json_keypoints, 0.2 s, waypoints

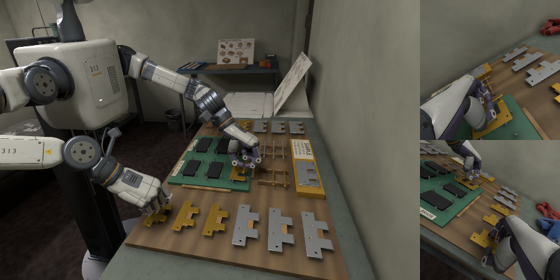R 399 -293 884, -2 24 -97, 100 5 -1, 13, tips 17 27 107, 17 67 108, 6 44 74, -10 40 66, -21 39 60. L 617 -118 899, 5 -24 -97, -99 9 -7, 0, tips 18 -39 106, 19 -54 108, 7 -44 67, -10 -41 60, -21 -40 55. Base. Camera 669 -704 1296, -23 86 -45, 97 22 -6
{"right": {"points": [400.8, -322.2, 1000.8, 382.0, -293.9, 884.5, 415.2, -292.2, 884.3], "thumb": [16.9, 27.0, 106.8], "index": [17.4, 66.8, 108.0], "middle": [5.9, 43.8, 73.8], "ring": [-10.2, 40.2, 65.8], "little": [-21.2, 39.0, 59.8]}, "left": {"points": [611.2, -88.5, 1015.2, 607.1, -116.8, 898.3, 626.9, -118.6, 899.7], "thumb": [17.6, -38.7, 106.3], "index": [18.9, -53.7, 107.7], "middle": [6.6, -43.6, 67.4], "ring": [-9.6, -40.9, 60.5], "little": [-21.2, -40.0, 54.8]}, "base": [0.0, 0.0, 0.000]}

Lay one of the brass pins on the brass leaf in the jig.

{"right": {"points": [401.9, -321.4, 990.0, 382.9, -294.4, 873.4, 416.2, -292.6, 873.2], "index": [16.8, 66.1, 108.2], "middle": [5.8, 43.5, 74.6], "ring": [-10.4, 40.4, 66.5], "little": [-21.2, 39.7, 59.4]}, "left": {"points": [604.8, -87.8, 997.1, 600.5, -116.1, 880.1, 620.4, -117.8, 881.5], "thumb": [17.7, -40.7, 105.2], "index": [19.9, -50.8, 106.3], "middle": [6.5, -43.6, 67.3], "ring": [-9.7, -41.1, 60.2], "little": [-20.4, -39.8, 55.7]}, "base": [0.0, 0.5, 0.000]}
